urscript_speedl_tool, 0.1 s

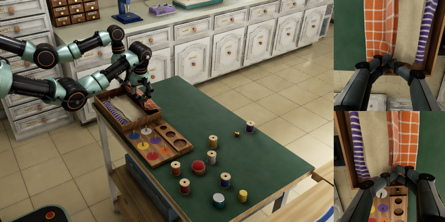R -134 720 1169, -8 99 13, 84 0 54, 0, tips 0 8 141, 12 20 145, -12 21 145. L -222 720 1329, 8 99 -13, -84 0 -54, 0, tips 0 7 146, 12 -5 147, -12 -4 147. Base. Camera 827, -1 56 83, 100 2 0

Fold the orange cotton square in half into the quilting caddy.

speedl(in_tool([0.000, 0.000, 0.000, 0.00, 0.00, 0.00]), a=5) # right
rq_move(255) # right
set_thumb([0.000, 0.000, 0.000]) # right
set_index([0.000, 0.000, 0.000]) # right
set_middle([0.000, 0.000, 0.000]) # right
speedl(in_tool([0.000, 0.000, 0.000, 0.00, 0.00, 0.00]), a=5) # left
rq_move(255) # left
set_thumb([0.000, 0.000, 0.000]) # left
set_index([0.000, 0.000, 0.000]) # left
set_middle([0.000, 0.000, 0.000]) # left
set_base([-0.019, 0.000, 0.00])
